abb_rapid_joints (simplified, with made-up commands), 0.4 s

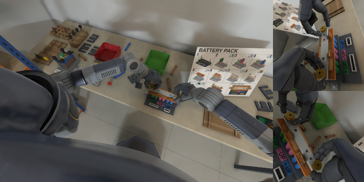R joints 53 59 -109 105 32 -52 39, 449 -92 949, 0 -1 -100, 86 50 -1, 30, tips 14 24 124, 23 69 125, 7 69 125, -10 40 65, -22 40 59. L joints 51 50 -94 94 65 -55 -25, 453 70 947, 0 0 -100, -43 90 0, 30, tips 16 -24 124, 24 -69 125, 6 -70 126, -10 -40 66, -21 -40 59. Torso joints 716. Base. Head 22 62. Camera 94 24 1558, 43 17 -88, 37 -93 0
T_ROB_R: MoveAbsJ [52.7,58.6,-109.0,105.1,32.0,-51.9,39.0], v10, fine, tool0;
T_ROB_R: g_MoveTo 30.1;
T_ROB_R: Set_thumb [14.1,24.2,123.9];
T_ROB_R: Set_index [23.4,69.2,125.1];
T_ROB_R: Set_middle [6.8,69.4,125.3];
T_ROB_R: Set_ring [-10.0,39.7,64.8];
T_ROB_R: Set_little [-21.6,39.5,58.8];
T_ROB_L: MoveAbsJ [50.6,50.3,-93.8,93.5,64.8,-54.6,-24.9], v10, fine, tool0;
T_ROB_L: g_MoveTo 29.9;
T_ROB_L: Set_thumb [15.8,-24.4,124.2];
T_ROB_L: Set_index [24.2,-69.0,125.4];
T_ROB_L: Set_middle [6.4,-69.7,125.6];
T_ROB_L: Set_ring [-9.7,-40.3,65.8];
T_ROB_L: Set_little [-21.5,-39.5,59.3];
Set_torso [716.2];
Set_base [0.0,0.0,0.0];
Set_head [21.8,62.0];

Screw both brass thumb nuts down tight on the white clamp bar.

T_ROB_R: MoveAbsJ [47.3,76.0,-116.4,96.1,77.3,-30.0,-8.5], v200, fine, tool0;
T_ROB_R: g_MoveTo 21.9;
T_ROB_R: Set_thumb [15.4,28.2,123.9];
T_ROB_R: Set_index [23.4,65.2,125.1];
T_ROB_R: Set_middle [5.8,64.4,125.3];
T_ROB_R: Set_ring [-10.3,39.7,64.9];
T_ROB_R: Set_little [-21.4,39.6,58.9];
T_ROB_L: MoveAbsJ [53.4,39.0,-94.4,102.4,30.2,-61.0,14.9], v150, fine, tool0;
T_ROB_L: g_MoveTo 20.1;
T_ROB_L: Set_thumb [14.6,-28.4,124.2];
T_ROB_L: Set_index [24.2,-63.7,125.3];
T_ROB_L: Set_middle [6.4,-63.6,125.6];
T_ROB_L: Set_ring [-9.8,-40.3,65.9];
T_ROB_L: Set_little [-21.1,-39.6,58.8];
Set_base [0.2,0.0,0.0];
